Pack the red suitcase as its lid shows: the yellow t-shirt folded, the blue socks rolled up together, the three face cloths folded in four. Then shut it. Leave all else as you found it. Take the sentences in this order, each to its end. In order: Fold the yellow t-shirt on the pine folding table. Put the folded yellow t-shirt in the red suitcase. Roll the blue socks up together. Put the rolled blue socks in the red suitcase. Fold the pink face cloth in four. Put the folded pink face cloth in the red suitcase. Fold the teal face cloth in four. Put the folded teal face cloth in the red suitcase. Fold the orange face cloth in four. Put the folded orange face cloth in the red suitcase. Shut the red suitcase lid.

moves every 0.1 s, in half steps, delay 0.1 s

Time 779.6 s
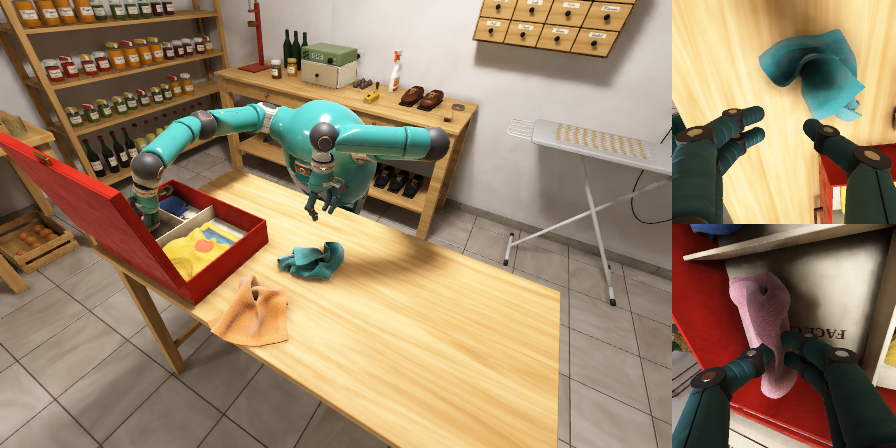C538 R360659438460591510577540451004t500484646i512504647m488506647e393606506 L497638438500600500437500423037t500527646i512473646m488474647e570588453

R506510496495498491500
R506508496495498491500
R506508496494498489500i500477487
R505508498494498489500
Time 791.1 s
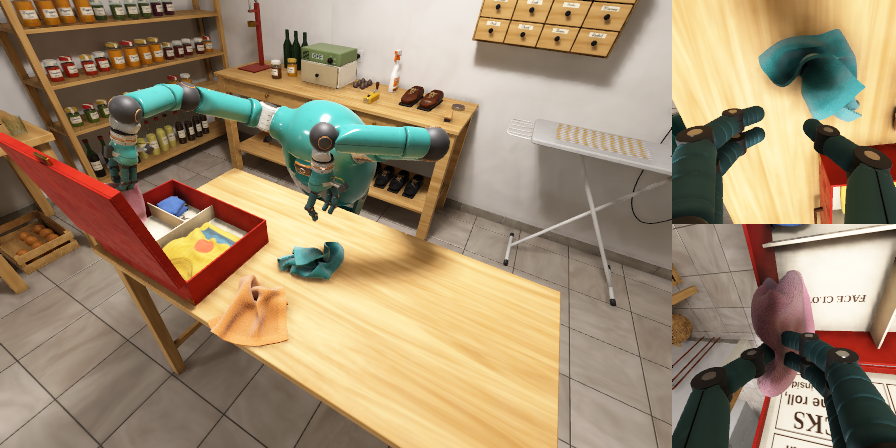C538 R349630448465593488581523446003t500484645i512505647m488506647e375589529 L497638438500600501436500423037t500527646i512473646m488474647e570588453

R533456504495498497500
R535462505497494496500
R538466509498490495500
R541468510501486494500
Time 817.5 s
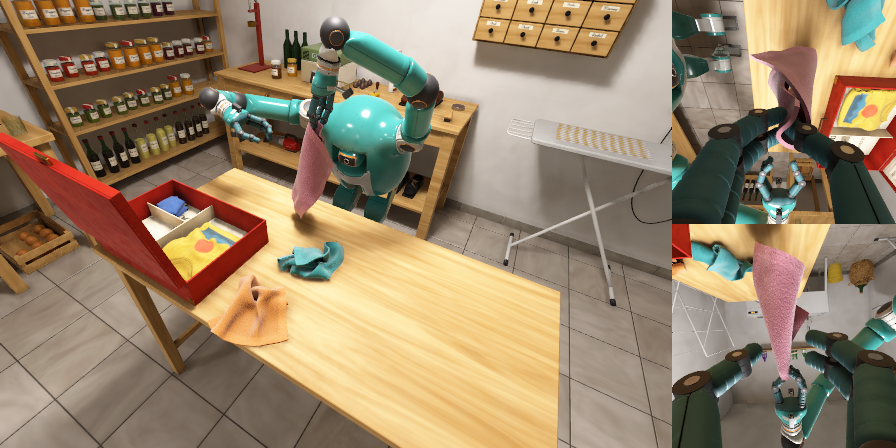C538 R444611501582534454550500587041t500470645i512528647m488528646e395617598 L491585476482598510451500413000t500507646i512495647m488494647e564563488

hold
hold
hold
hold
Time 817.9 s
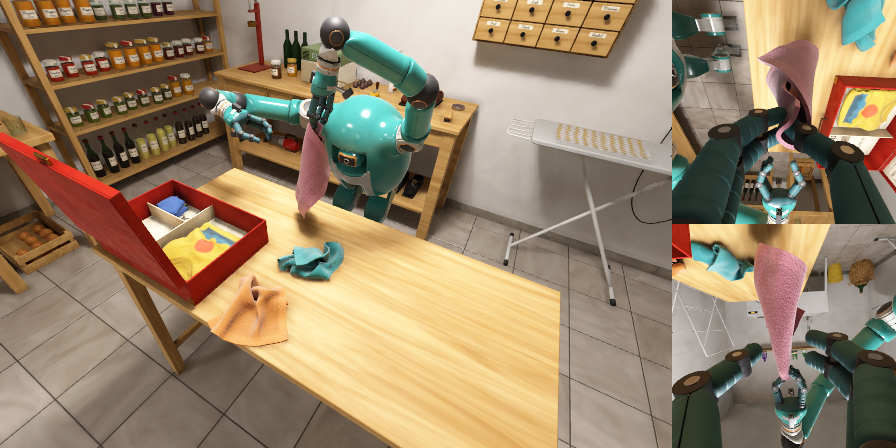C538 R444611501582534454550500587041t500470645i512528647m488528646e395617598 L491585476482598510451500413000t500507646i512495647m488494647e564563488

hold
hold
hold
hold
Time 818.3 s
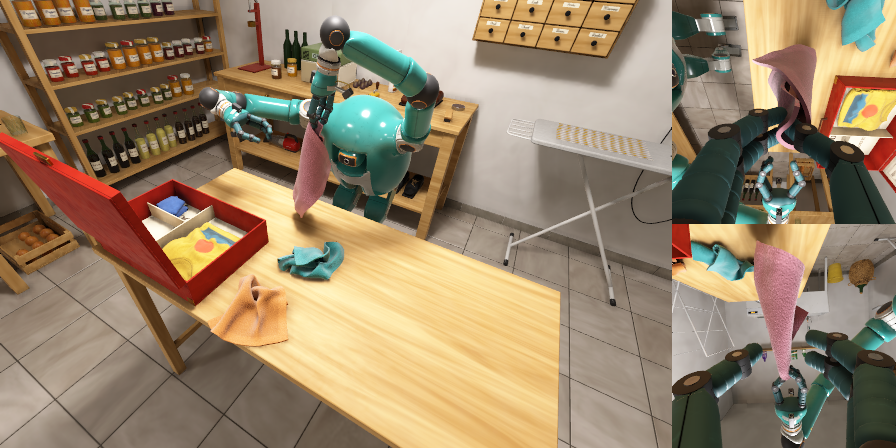C538 R444611501582534454550500587041t500470645i512528647m488528646e395617598 L491585476482598510451500413000t500507646i512495647m488494647e564563488

hold
hold
hold
hold
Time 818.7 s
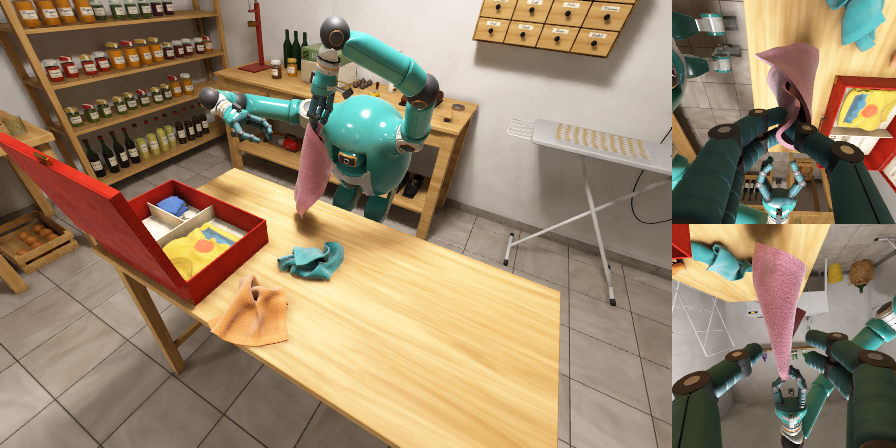C538 R444611501582534454550500587041t500470645i512528647m488528646e395617598 L491585476482598510451500413000t500507646i512495647m488494647e564563488

hold
hold
hold
hold
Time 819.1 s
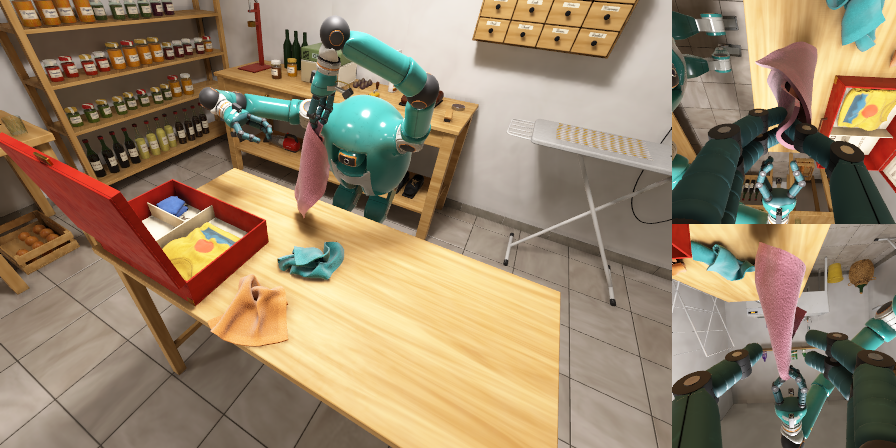C538 R444611501582534454550500587041t500470645i512528647m488528646e395617598 L491585476482598510451500413000t500507646i512495647m488494647e564563488

hold
hold
hold
hold
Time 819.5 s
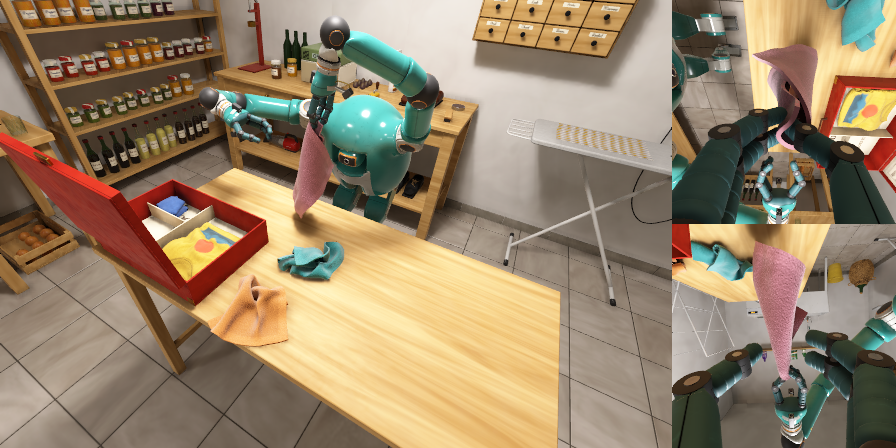C538 R444611501582534454550500587041t500470645i512528647m488528646e395617598 L491585476482598510451500413000t500507646i512495647m488494647e564563488

hold
hold
hold
hold
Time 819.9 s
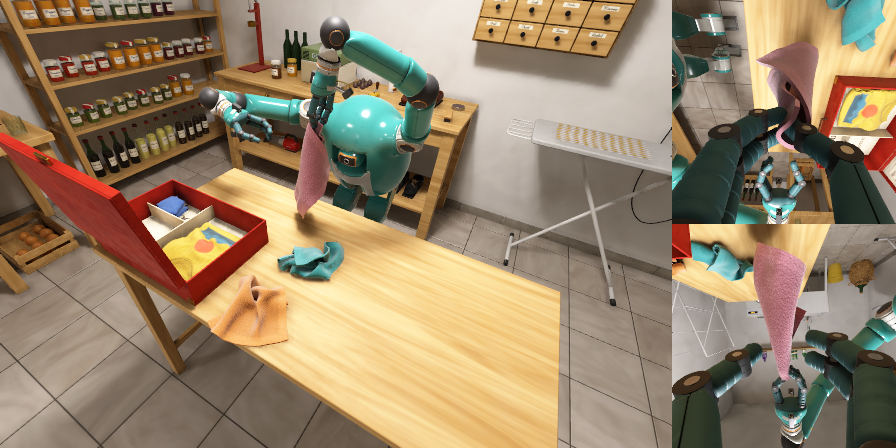C538 R444611501582534454550500587041t500470645i512528647m488528646e395617598 L491585476482598510451500413000t500507646i512495647m488494647e564563488

hold
hold
hold
hold
